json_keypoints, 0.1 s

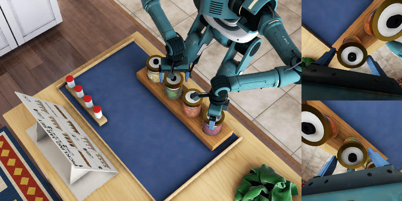R 430 135 146, 0 0 -100, 77 -64 0, 96. L 432 375 145, 0 0 -100, -84 -54 0, 96. Base. Camera 1124 849 1497, -34 -43 -84, -76 65 -2
{"right": {"points": [430.0, 135.5, 266.1, 385.7, 172.5, 146.0, 474.7, 98.2, 146.2]}, "left": {"points": [432.4, 375.3, 265.0, 383.2, 344.2, 145.2, 480.9, 406.5, 144.9]}, "base": [0.0, 0.0, 0.000]}

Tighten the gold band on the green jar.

{"right": {"points": [429.7, 135.4, 266.0, 373.9, 150.3, 145.9, 485.9, 120.5, 146.0]}, "left": {"points": [431.5, 375.2, 265.2, 400.2, 326.5, 145.2, 463.4, 423.6, 145.2]}}
